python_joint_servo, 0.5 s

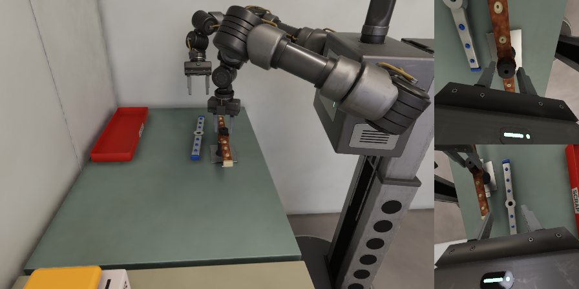R joints 107 36 -105 79 -70 38 -141, 589 -228 1046, -9 48 -87, 98 19 0, 61. L joints 111 -12 -114 89 -61 21 92, 466 -65 961, 0 0 -100, -99 16 0, 46. Torso joints 729. Base. Camera 382 857 1442, 10 -85 -51, -99 -12 1
right.servo_j([1.860, 0.626, -1.825, 1.371, -1.222, 0.667, -2.467])
right.gripper.move(0.061)
left.servo_j([1.939, -0.203, -1.992, 1.559, -1.071, 0.369, 1.614])
left.gripper.move(0.046)
torso.move(0.729)
base.move(0.000, 0.000, 0.000)

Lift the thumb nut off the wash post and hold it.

right.servo_j([1.859, 0.626, -1.825, 1.371, -1.221, 0.666, -2.467])
left.servo_j([2.025, -0.244, -2.129, 1.586, -0.889, 0.433, 0.646])
torso.move(0.730)
